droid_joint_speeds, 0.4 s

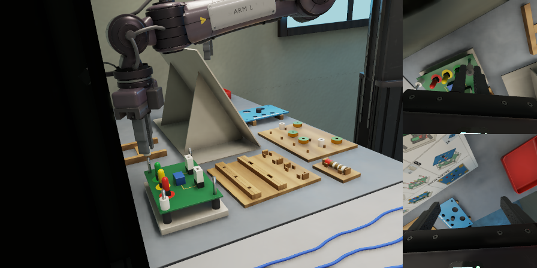R joints 0 -7 -9 106 -22 -108 31, 429 -111 212, 0 0 -100, 0 -100 0, 110. L joints 20 7 21 65 4 -86 -31, 520 413 102, 0 0 -100, -7 -100 0, 13. Torso joints 930. Base. Camera 334 938 322, 13 -93 -36, -99 -10 -9

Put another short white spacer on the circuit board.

[0.00, 0.00, 0.00, 0.00, 0.00, 0.00, 0.00, 0.00, 0.04, 0.02, -0.01, -0.24, -0.01, 0.20, 0.02, 1.00, 0.000, 0.000, 0.000, 0.000]
